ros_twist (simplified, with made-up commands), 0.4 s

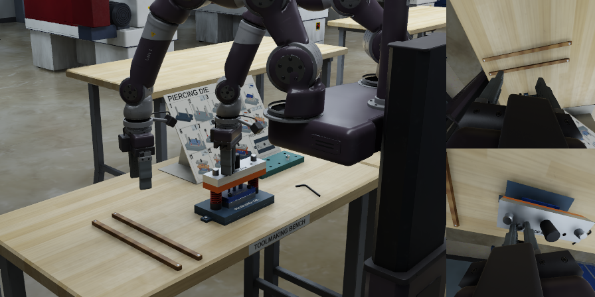R 358 83 139, 0 0 -100, 41 -91 0, 17. L 389 359 184, 1 0 -100, 93 -37 1, 70. Base. Camera -702 1198 736, 66 -68 -33, -72 -69 0

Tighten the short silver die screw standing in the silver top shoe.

right_twist: {linear: {x: 0.010, y: -0.007, z: -0.002}, angular: {x: 0.01, y: 0.01, z: 2.24}}
right_gripper: {position: 0.017}
left_twist: {linear: {x: 0.000, y: 0.000, z: 0.000}, angular: {x: 0.00, y: 0.00, z: 0.00}}
left_gripper: {position: 0.070}
cmd_vel: {linear: {x: 0.000, y: 0.000}, angular: {z: 0.000}}
